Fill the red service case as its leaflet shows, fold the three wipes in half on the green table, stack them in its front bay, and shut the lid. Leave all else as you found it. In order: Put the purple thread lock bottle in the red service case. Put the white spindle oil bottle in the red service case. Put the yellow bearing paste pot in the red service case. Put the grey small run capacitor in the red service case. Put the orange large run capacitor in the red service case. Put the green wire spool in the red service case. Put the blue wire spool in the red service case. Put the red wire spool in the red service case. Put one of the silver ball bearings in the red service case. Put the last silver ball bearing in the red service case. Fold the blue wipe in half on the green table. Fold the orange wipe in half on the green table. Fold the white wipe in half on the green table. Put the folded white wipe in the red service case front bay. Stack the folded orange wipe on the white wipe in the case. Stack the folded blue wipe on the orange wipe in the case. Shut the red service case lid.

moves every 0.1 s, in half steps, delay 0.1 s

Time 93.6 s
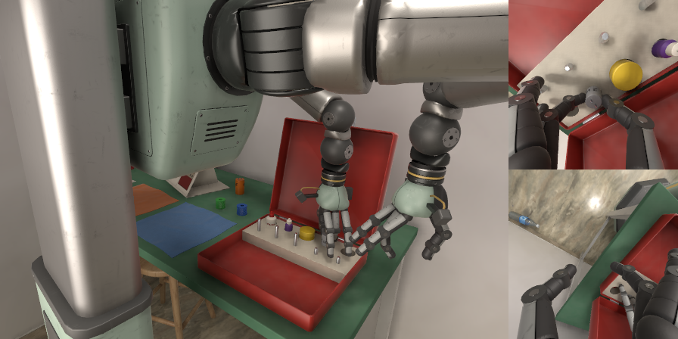C518 R577578381500600500400500503052t500465645i523603629m500534647r477603629e589484313 L551598431500600500484500599019t500520645i523421644m500483647r477421644e502488472

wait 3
Lt500495499m500507498
Lt500499500m500501500
Lt500501500m500499500
hold
Lt500501500
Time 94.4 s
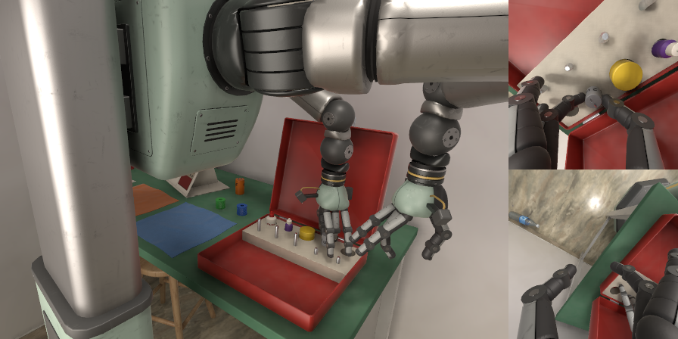C518 R577578381500600500400500503052t500465645i523603629m500534647r477603629e589484313 L551598431500600500484500599022t500521645i523421644m500481647r477421644e502488472

Lt500501500m500499500
Lt500505500m500496500
Lt500506500i500489494m500493500r500489494
Li500483490m500495500r500483490
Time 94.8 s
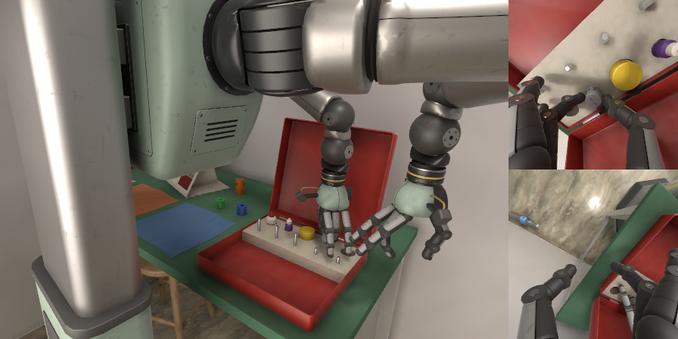C518 R577578381500600500400500503052t500465645i523603629m500534647r477603629e589484313 L551598431500600500484500599027t500524645i523421644m500479647r477421644e502488472

Lt500502500i500484490r500484490
Li500487491r500487491
Li500492494m500500499r500492494
Li500494495r500494495
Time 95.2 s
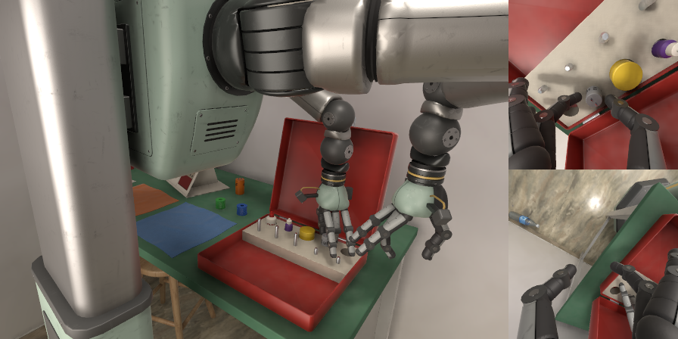C518 R577578381500600500400500503052t500465645i523603629m500534647r477603629e589484313 L551598431500600500484500599034t500527645i523404634m500475647r477404634e502488472

hold
hold
L498492501i500499499r500499499
L498482501
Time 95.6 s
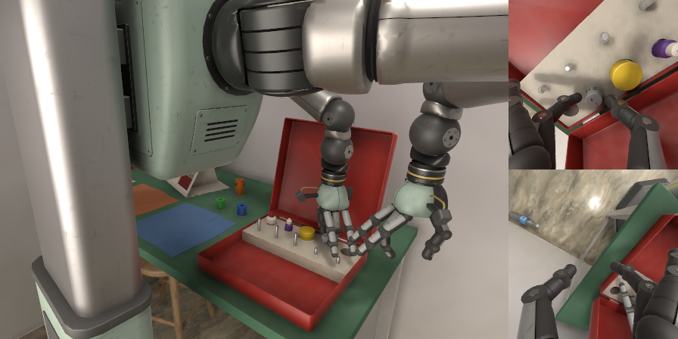C518 R577578381500600500400500503052t500465645i523603629m500534647r477603629e589484313 L551598431500600500484500599034t500527645i523398629m500475646r477398629e501487472

L497470499
L496462500
L483456503500502500500
L471454505t500502500m500498500
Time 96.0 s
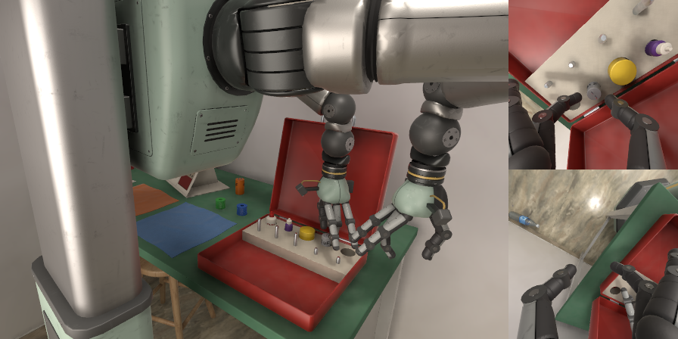C518 R577578381500600500400500503052t500465645i523603629m500534647r477603629e589484313 L551593431500600500484500599034t500527645i523398629m500475646r477398629e501484473

L451454508t500505500m500494500
L435456512500498500500t500502500m500498500
L428464516500490500500t500504500m500496500
L428474519500482500500t500506500m500494500e462480546
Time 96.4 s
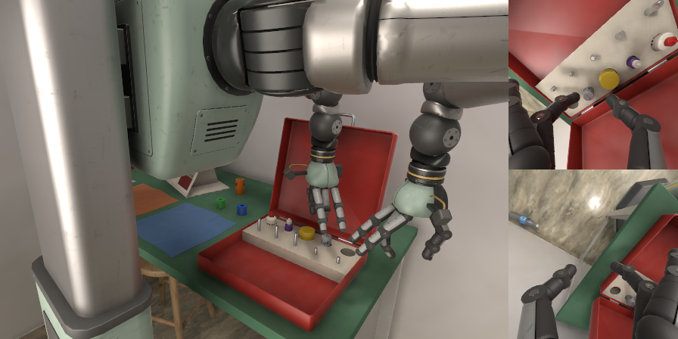C518 R577578381500600500400500503052t500465645i523603629m500534647r477603629e589484313 L542583433500600500484500599040t500530645i523398629m500471646r477398629e495478481

L429486521500476500500t500506500
L430494523501470502500t500505500
L431496524501468502500
L432496526500468500500
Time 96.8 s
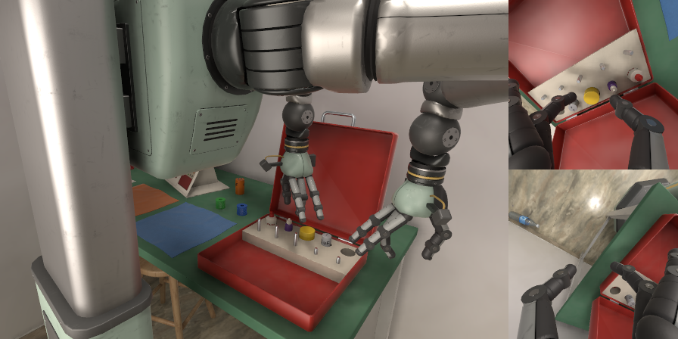C518 R577578381500600500400500503052t500465645i523603629m500534647r477603629e589484313 L526580438500600500467500594051t500535645i523398629m500466646r477398629e486475491

L431496524498468501500m500499500
L434496522500470500500
L448496519500478500500e468496521
L465498511500484500500
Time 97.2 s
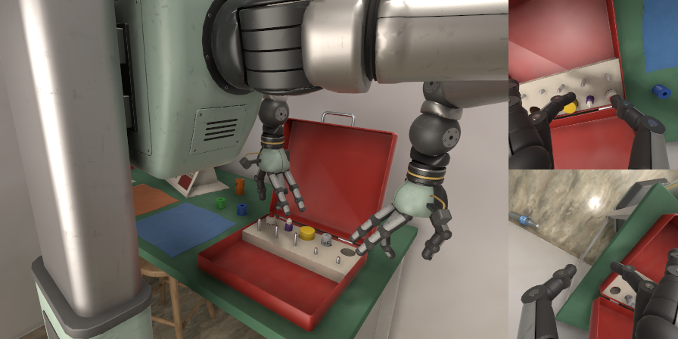C518 R576578381500600500400500503052t500465645i523603629m500534647r477603629e589484313 L510579444501600500443500582053t500536645i523398629m500465646r477398629e475475501

L484498505
hold
hold
hold
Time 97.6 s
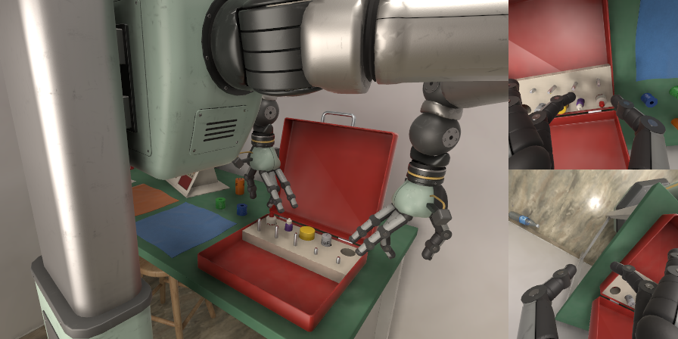C518 R577578381500600500400500503052t500465645i523603629m500534647r477603629e589484313 L508579445501600500439500579053t500536645i523398629m500465646r477398629e473475502

L496498500
B500506501
B500517503
L495500503500500500500 B500530506
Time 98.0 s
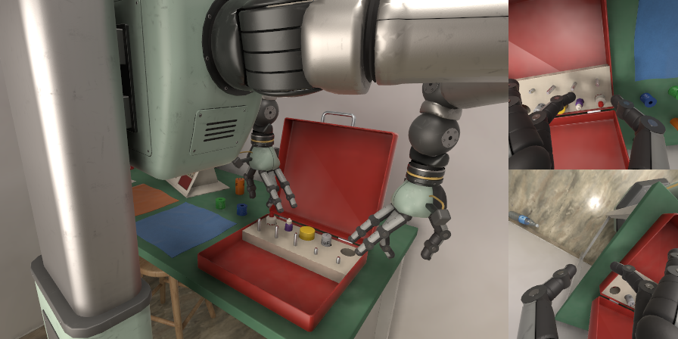C518 R576578382499600501400499503052t500465645i523603629m500534647r477603629e588484314 L507579446500600500439500579053t500536645i523398629m500465646r477398629e473475502

B500541508
B500549510
B499557511
B499562512
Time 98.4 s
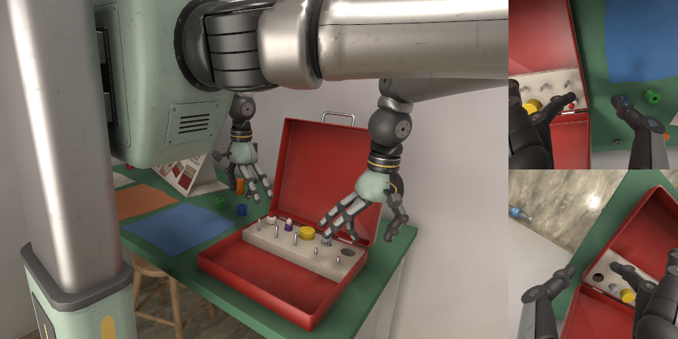C518 R561578399500600500400500500052t500465645i523603629m500534647r477603629e578484329 L490579461500600500437500578053t500536645i523398629m500465646r477398629e457475515

B499562512
B499563513
B499561512
B500556512
